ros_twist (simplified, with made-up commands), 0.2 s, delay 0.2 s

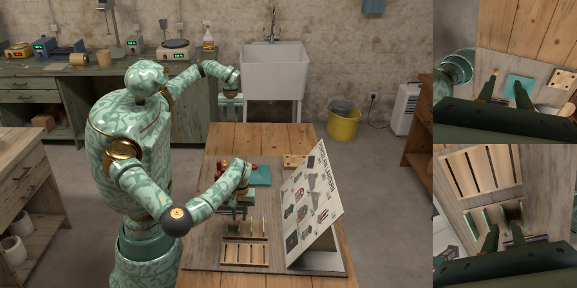R 476 -189 909, 0 -1 -100, -100 -6 1, 26. L 390 290 1059, 0 0 -100, 100 6 0, 39. Base. Camera 582 -1159 1839, -15 83 -53, 99 15 -4

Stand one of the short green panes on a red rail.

right_twist: {linear: {x: 0.000, y: 0.000, z: 0.000}, angular: {x: 0.00, y: 0.00, z: 0.00}}
right_gripper: {position: 0.026}
left_twist: {linear: {x: 0.009, y: 0.165, z: 0.010}, angular: {x: 0.00, y: 0.00, z: 0.00}}
left_gripper: {position: 0.039}
cmd_vel: {linear: {x: 0.000, y: 0.000}, angular: {z: 0.00}}
